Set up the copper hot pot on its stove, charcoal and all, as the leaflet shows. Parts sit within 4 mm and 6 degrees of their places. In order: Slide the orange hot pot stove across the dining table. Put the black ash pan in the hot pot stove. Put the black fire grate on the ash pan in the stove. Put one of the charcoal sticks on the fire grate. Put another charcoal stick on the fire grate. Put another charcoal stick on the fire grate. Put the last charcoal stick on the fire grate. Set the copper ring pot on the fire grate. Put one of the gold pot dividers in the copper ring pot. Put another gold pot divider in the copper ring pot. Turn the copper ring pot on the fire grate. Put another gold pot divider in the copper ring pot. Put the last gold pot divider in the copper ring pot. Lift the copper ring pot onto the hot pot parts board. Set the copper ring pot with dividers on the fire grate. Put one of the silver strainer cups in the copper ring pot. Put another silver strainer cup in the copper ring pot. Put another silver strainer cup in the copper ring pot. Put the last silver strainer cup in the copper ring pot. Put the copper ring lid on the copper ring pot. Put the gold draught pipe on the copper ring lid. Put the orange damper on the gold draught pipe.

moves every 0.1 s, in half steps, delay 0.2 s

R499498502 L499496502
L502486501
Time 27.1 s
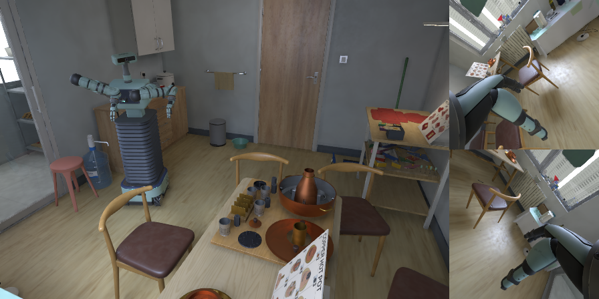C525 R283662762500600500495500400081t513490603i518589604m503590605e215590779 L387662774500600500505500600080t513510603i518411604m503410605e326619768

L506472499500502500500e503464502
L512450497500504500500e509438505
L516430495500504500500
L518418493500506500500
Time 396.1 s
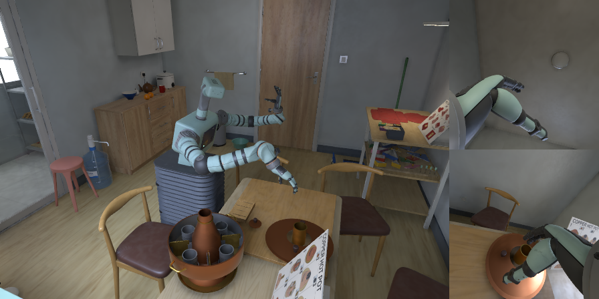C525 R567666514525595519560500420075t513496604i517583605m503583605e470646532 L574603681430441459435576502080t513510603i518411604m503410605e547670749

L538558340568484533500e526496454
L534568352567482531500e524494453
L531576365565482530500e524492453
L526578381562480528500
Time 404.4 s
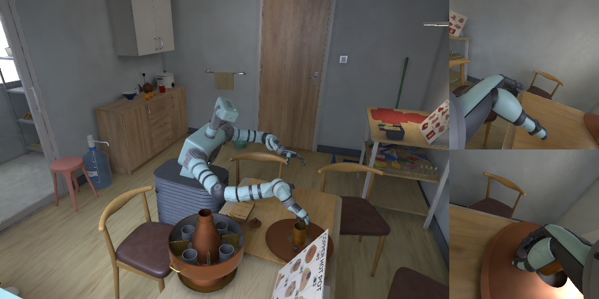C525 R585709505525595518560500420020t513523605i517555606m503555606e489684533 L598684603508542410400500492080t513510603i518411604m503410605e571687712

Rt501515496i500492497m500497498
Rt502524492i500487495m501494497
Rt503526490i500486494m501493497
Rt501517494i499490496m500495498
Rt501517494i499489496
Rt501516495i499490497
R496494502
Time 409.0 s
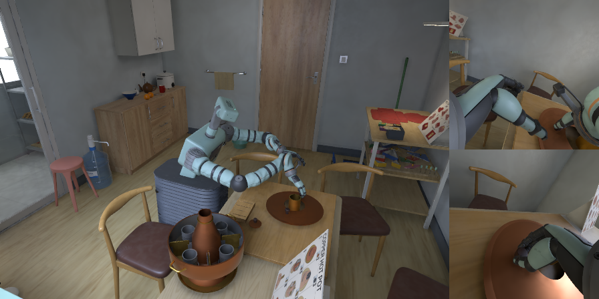C525 R599709563530595507524500403015t513526604i517553605m503554604e512685555 L598685603508542410400500492080t513510603i518411604m503411605e571687712

Rt506527488i499481492m501489496 Lt500498501i500502501m500503500
Rt502510497i500493498m500496499 Lt500492501i500508501m500508500
Rt500499500i501500500m500501500 Lt500489501i500511501m500512500
Rt501499500i501501500m500501500 Lt500488500i500512500m500512500
Rt501499500i500502500m500502500 Lt500488500i500511500m500512500
Rt501499500i500502500m500502500 Lt500488500i500511500m500511500
Rt500494500i500506500m500506500 Lt500488500i500507500m500505500
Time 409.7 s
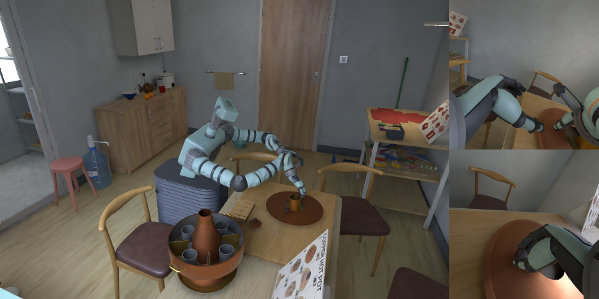C525 R599709563530595507524500403020t512523604i518555605m502556605e512685555 L598685603508542410400500492058t513496604i518426605m504425605e571687712

R497496500t500488500i500511500m501511500 Lt500498500i500501500
Ri500509500m501509500 Lt500498500i500502500m500501500
Rt500493500m501504500 Lt501484497i500512498m500507499
Rt500498500 Lt499500500i500502500m500502500
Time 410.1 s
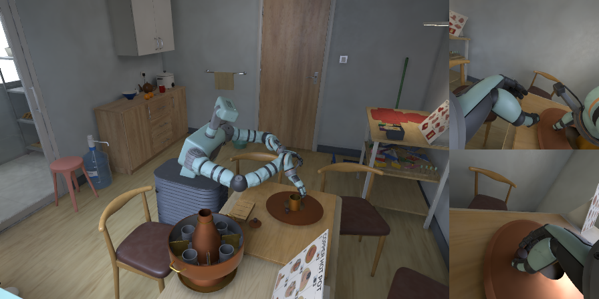C525 R599709563530595507524500403035t513516604i518563605m503564605e513685555 L598685603508542410400500492044t513488605i518432606m504431605e571687712

Lt500503500i500498500
hold
Lt500504500
hold
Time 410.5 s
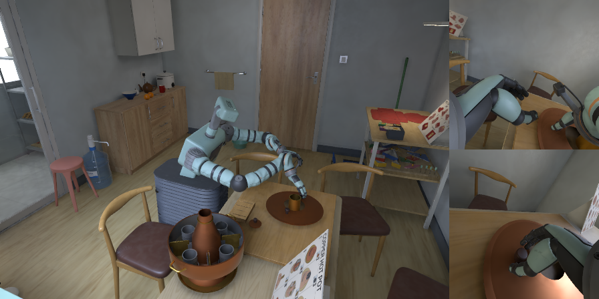C525 R599709563530595507524500403042t512512604i518566605m504566605e513685555 L598685603508542410400500492040t513486604i518434605m504433605e571687712

hold
R497494500
hold
R496492502
R498478503
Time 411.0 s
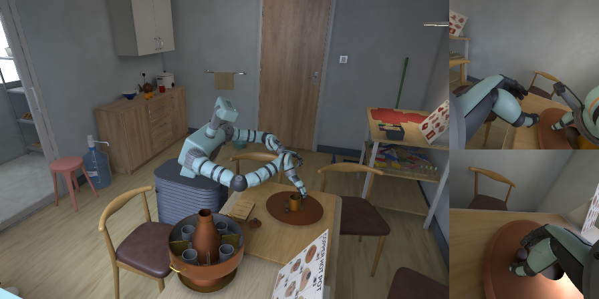C525 R599709563530595507524500403042t512512604i518566605m504566605e513685555 L598685603508542410400500492042t513488604i518434605m504433605e571687712

R498460506
R498444509
R495432506
R478442498501500493500
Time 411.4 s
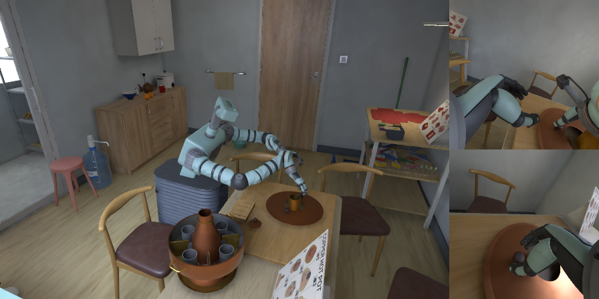C525 R599701564530595507524500403042t512512604i518566605m504566605e514681556 L598685603508542410400500492042t513488604i518434605m504433605e571687712

R459460491504500485500e470498457
R435472480507500478500
R418476475506500472500
R412476473508500471500 L497496500
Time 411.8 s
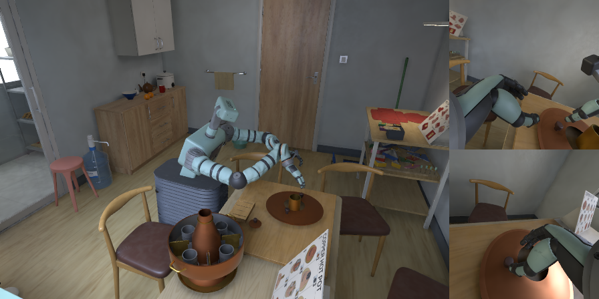C525 R592692562540591510524500403042t512512604i518566605m504566605e507680547 L598685603507542410400500492042t513488604i518434605m504433605e571687712

R412478473509500472500 L498498499
R416480471508502473500 L499500484
R426484471508502473500 L499504466500502500500
R450496464508500473500 L499508446497504500500
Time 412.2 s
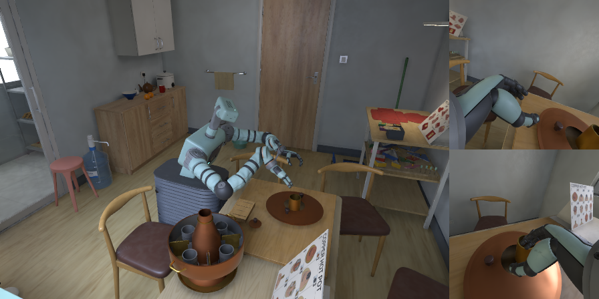C525 R574687556560579514523500403042t512512604i518566605m504566605e488683532 L598685602507542410400500492042t513488604i518434605m504433605e571687710

R474506455507500475500 L501510433497504500500e498508438
R490514444508500471500 L502514428498504499500e494504432
R499518436509500466500 L500516429498504499500e490508431
R499520433507500465500 L498522430e487512432
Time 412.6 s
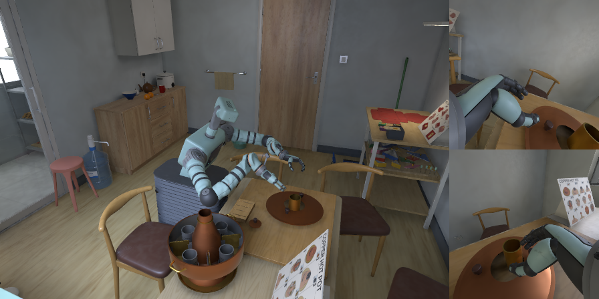C525 R568688544577561519523501403042t513512604i518566605m504566605e471689526 L598689585504541409400500496042t513488604i518434605m504433605e571689698

R499522436506502466500 L500530434e483514434
R506526446506502472500 L501534437e479514436
R512532461503500480500 L500532442e478510437
R513536480 L500526454e481508450
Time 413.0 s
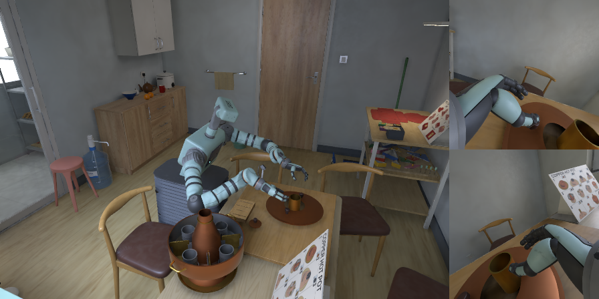C525 R569693532588543521523501403042t513512604i518566605m504566605e458697525 L599695572503541409400500497042t513488604i518434605m504433605e567691684

R512530491 L500516467
R506516499 L499506484
R500502503
hold
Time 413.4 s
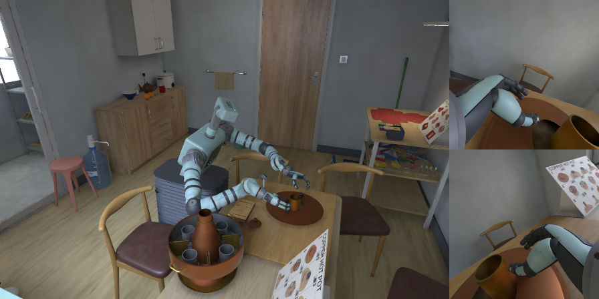C525 R572699529589540521523500403042t513512604i518566605m504566605e457702527 L599700564503541409400500496042t513488604i518434605m504433605e564692676

hold
R499496502501500498500
hold
Re504488495
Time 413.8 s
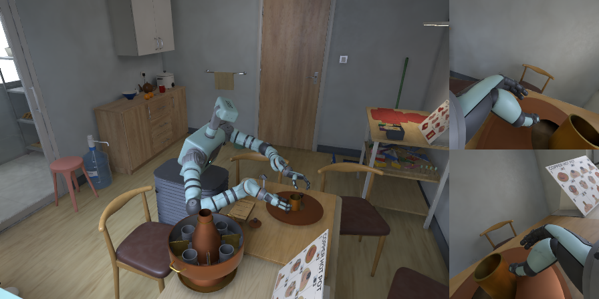C525 R572699529590539521523500403042t513512604i518566605m504566605e457702527 L599700564504541409400500496042t513488604i518434605m504433605e564692676

Re503460487
R500494503e501444483
Re503440487
Re503450490
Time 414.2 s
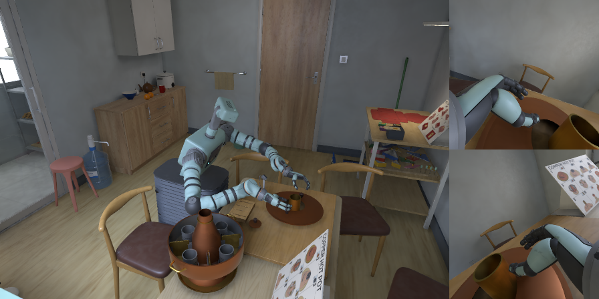C525 R572699529590539521523500403042t513512604i518566605m504566605e456695524 L599700564504541409400500496042t513488604i518434605m504433605e564693676

hold
hold
R499496502
hold
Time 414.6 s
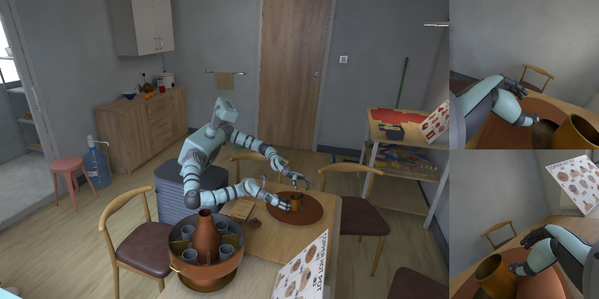C525 R572699529590539521523500403042t513512604i518566605m504566605e456688523 L599700564504541409400500496042t513488604i518434605m504433605e564693676

hold
R498510503e504520505 L499510504
R496524505e503540510 L499524504
R498532503e503550512 L498532503
R498534503e503554512 L496534502
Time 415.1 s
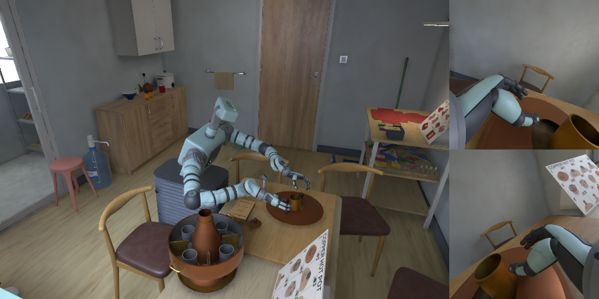C525 R572702529590539521523500403042t513512604i518566605m504566605e456691524 L599702564504541409400500496042t513488604i518434605m504433605e563694676

R498530503e503546512 L498530503
R499524502e503536512 L499522504
R498510503e504520508 L498508503
Re506510505
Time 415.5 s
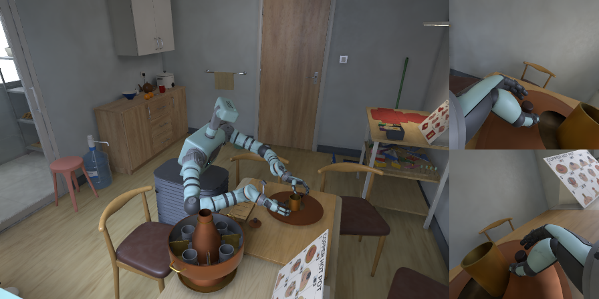C525 R572709529590539521523500403042t513512604i518566605m504566605e455700526 L599709564504541409400500496042t513488604i518434605m504433605e562698676

hold
hold
R499496502499500502500
hold
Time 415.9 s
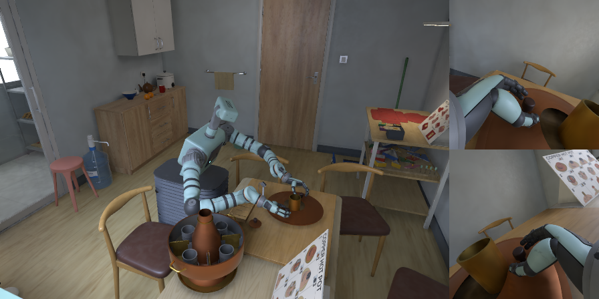C525 R571710529590539521523500403042t513512604i518566605m504566605e455701526 L599710564504541409400500496042t513488604i518434605m504433605e562698676

R500496503t500506500i500495500m500495500 L499498504t500495500i500505500m500505500
R502496501e508514506 L499498504497498500500
Ri500495500m500495500e508516506 L500498503t500495500i500505500m500505500e492512494
Rt500504500i500495500m500495500 Lt500496500i500505500m500505500
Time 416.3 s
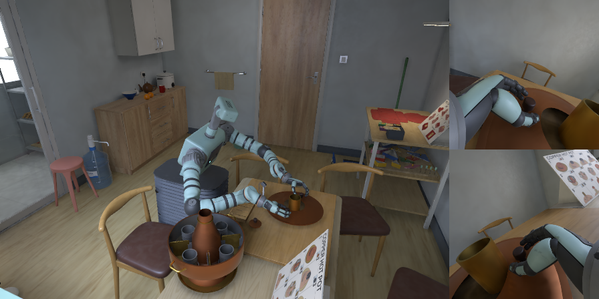C525 R572710529589540521523500403033t513517604i518562605m504562605e455702527 L599710564504540408400500495034t513484604i518438605m504437605e562699676

Rt500504500i500495500m500495500 Lt500496500i500505500m500505500
Rt500504500i500495500m500495500 Li500505500m500505500
Rt500504500i500495500m500495500 Lt500496500i500505500m500505500
Rt500504500i500495500m500495500 Lt500496500i500505500m500505500
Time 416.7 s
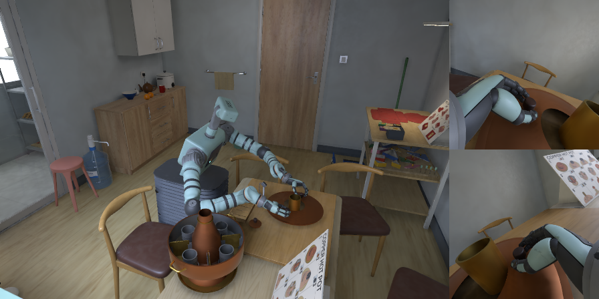C525 R572710529589540521523500403024t513520604i518557605m504557605e455703527 L599711564504540408400500495025t513481604i518443605m504442605e562700676

Rt500504500m500495500 Lt500496500i500505500m500505500
Rt500501500i500498500m499500500 Lt500501500i500499500m500505500
Rt500508498i500494498m500499499 Li500499500m500505500
Rt501515495i500489496m500497498 Lt500496499i500505499m500501499
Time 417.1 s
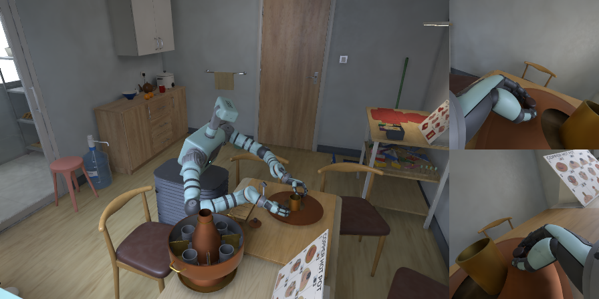C525 R572710529589540521523500403020t513522605i518555606m503554606e455703527 L599711564504540408400500495020t513479605i518445606m504448606e562700676

Rt502519493i499487495m501494497 Lt500489498i500509498m500502498
Rt502518494 Lt500490498
R499496502i499486495m500494498 Lt501489498i499508498m500503499
R498492499t501518494 L497492500t501487497i499510497m500504499
R495484494m500495499e502502501 L495484494
R493478489e500502500 L493478489t501485496i500511496m500504498
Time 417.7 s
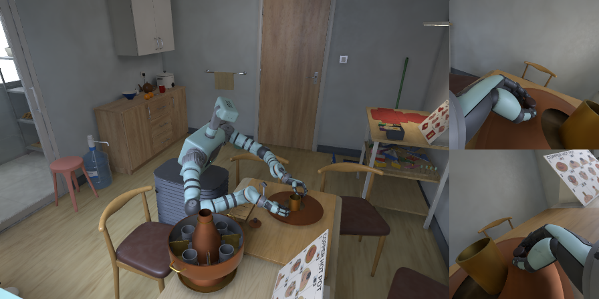C525 R572710529589540521523500403016t513524604i518553605m503552604e455703527 L599710564504540408400500495017t513477604i518446606m503449605e561700676

R494476488 L493474489i500512496
R494472488e501496498 L495474491t502483495i499512496m501505498
R495472491 L496474492t503481494i499513496
R495474494 L495474494t503480493
